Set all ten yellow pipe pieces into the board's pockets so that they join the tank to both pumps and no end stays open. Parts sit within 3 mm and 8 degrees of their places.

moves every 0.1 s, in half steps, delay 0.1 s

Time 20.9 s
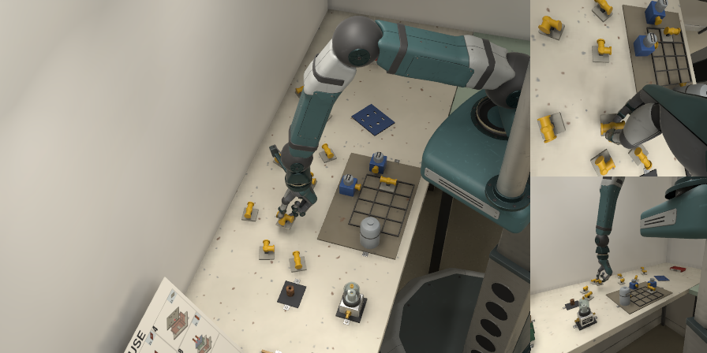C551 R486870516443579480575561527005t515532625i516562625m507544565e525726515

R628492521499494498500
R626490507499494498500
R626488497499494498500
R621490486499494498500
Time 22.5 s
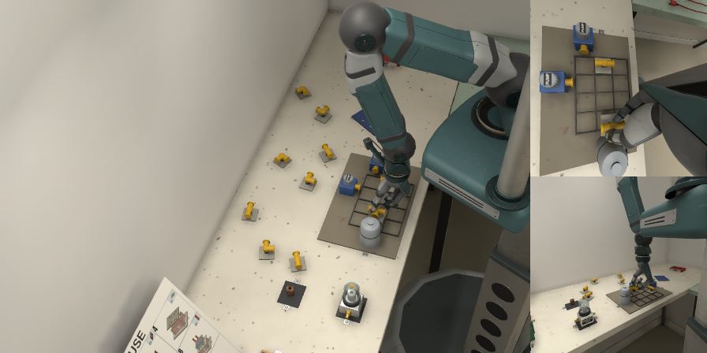C551 R538869514445580475573560533005t515532625i516562625m507544565e526724515

R497528505
R498526499
R499520496
R499514498
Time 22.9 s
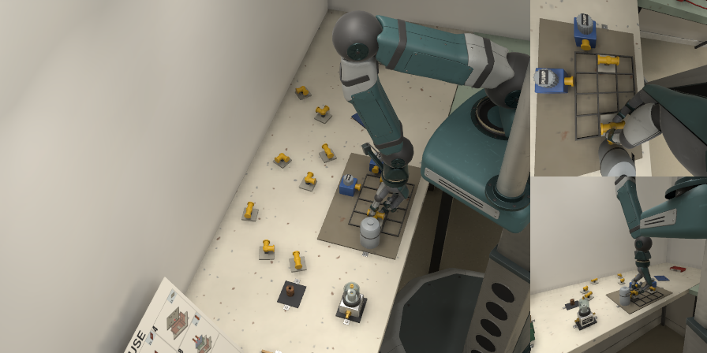C551 R538874514445580475572560533005t515532625i516562625m507544565e523730516

R502510499
R500508500
R500508500
R500508500
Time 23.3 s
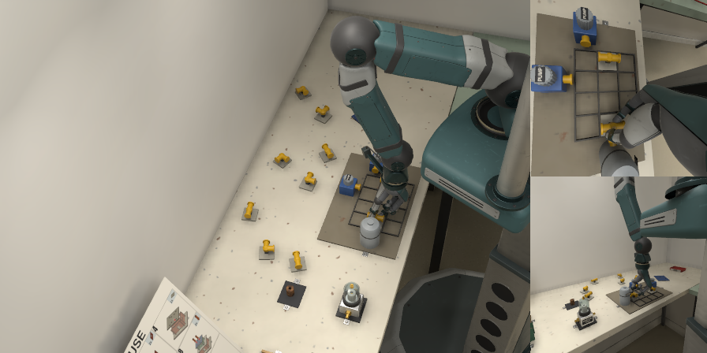C551 R538876514445580475572560533005t515532625i516562625m507544565e522733516

R500506500
R500504500
hold
hold
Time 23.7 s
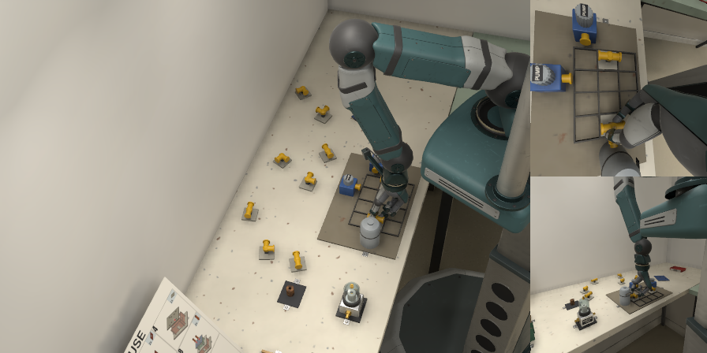C551 R538877514445580475572560533005t515532625i516562625m507544565e522734516

Rt500505499i500496499m500501500
Rt500502500i500498500
Rt500499500i500501500m500499500
Rt500497500i500503500m500499500
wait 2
R502498501t500498500i500499500m500500502
R508492506i500499500m500499503
R509484512i499500500m499500507
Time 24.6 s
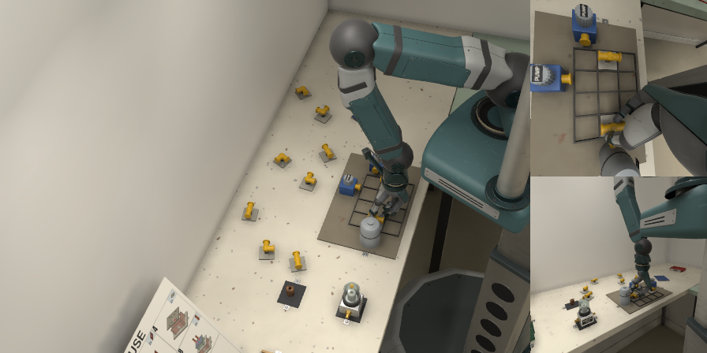C551 R539876515445580475572560533010t515528625i516564625m507543567e522733516

R489470513
R459460511i500501500
R418464510500502500500m500500502
R388474514m500500502
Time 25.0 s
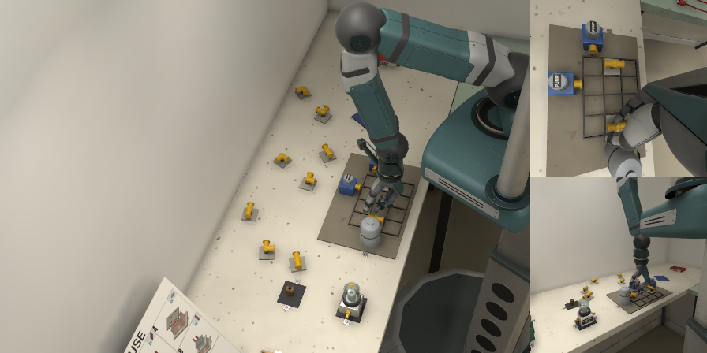C551 R530870517445580475573560533011t515528625i515565625m506543572e526723518

R370484517500504500500
R368490517
R368496517500504500500m500501501
R370500517
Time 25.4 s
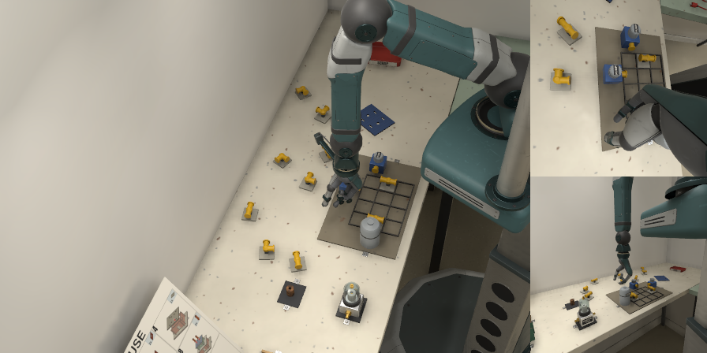C551 R502867521445580477574560531011t515528625i515566625m506543574e527721519

R370500517500504500500
R372500516
R374500516501504502500
R381500514
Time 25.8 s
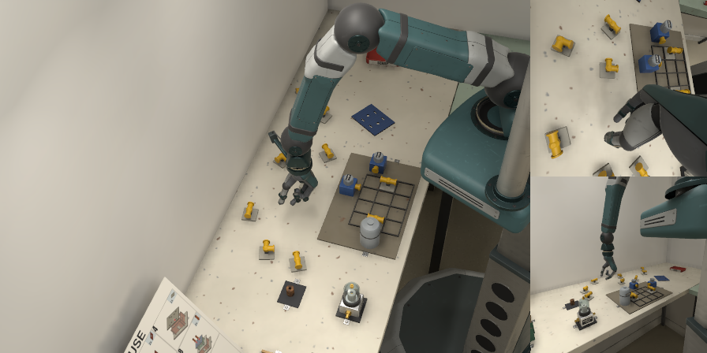C551 R474867524445580478575560529011t515528625i515566625m506544574e524730520

R408502513501502502500
R436504509
R462506506501502502500
R479508506
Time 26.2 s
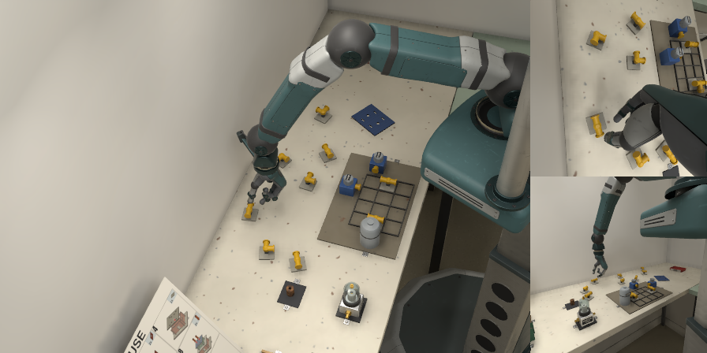C551 R459868526444580479575560528011t515528625i515566625m506544574e521738520

hold
hold
hold
R497518503
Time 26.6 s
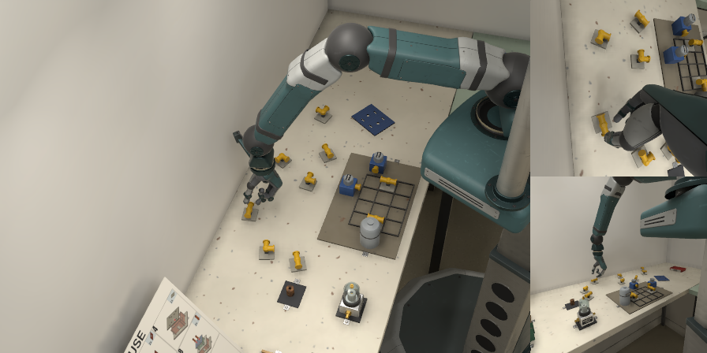C551 R458869527444580479575560528011t515528625i515566625m506544574e520740520

R491536506
R491540506
R492534502
R493524498
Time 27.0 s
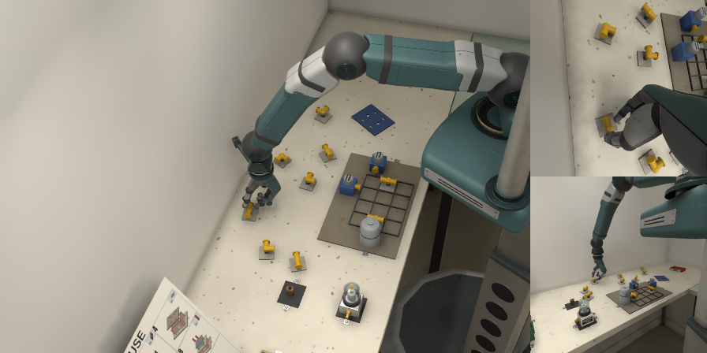C551 R456877528444580479575560528011t515528625i515566625m506544574e519747521

R491514498
hold
hold
R502500499
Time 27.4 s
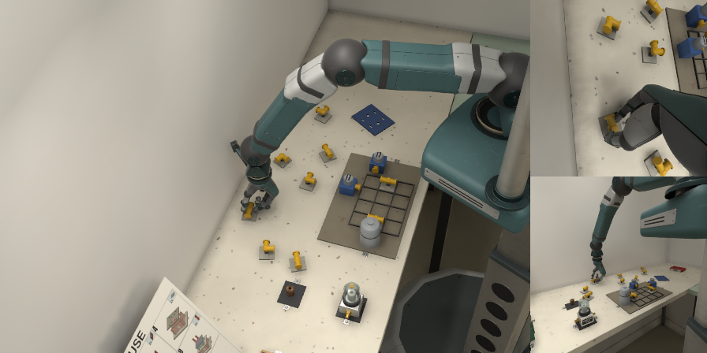C551 R455878527444580479575560528011t515528625i515566625m506544574e518750521

hold
Rt500506500i500495500
R500500500
Rt500506500i500495500
Rt500502499i500499499
